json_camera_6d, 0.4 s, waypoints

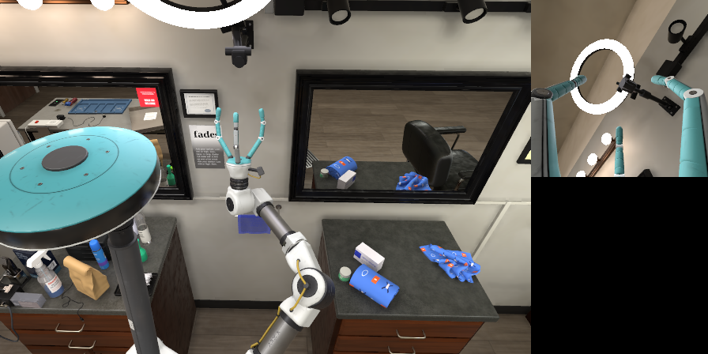R -81 -193 980, 2 -95 -31, 2 -31 95, 139, tips 0 -77 200, 65 37 200, -65 37 200. Camera 2164, 0 -79 -61
{"arm": {"position": [-0.081, -0.193, 0.980], "rotation": [1.000, 0.023, -0.015, 0.021, -0.305, 0.952], "gripper": 0.139, "thumb": [0.000, -0.077, 0.200], "index": [0.065, 0.037, 0.200], "middle": [-0.065, 0.037, 0.200]}}

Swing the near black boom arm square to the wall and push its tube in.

{"arm": {"position": [-0.081, -0.166, 0.980], "rotation": [1.000, 0.021, -0.016, 0.022, -0.312, 0.950], "gripper": 0.144, "thumb": [0.000, -0.078, 0.200], "index": [0.068, 0.039, 0.199], "middle": [-0.068, 0.040, 0.199]}}
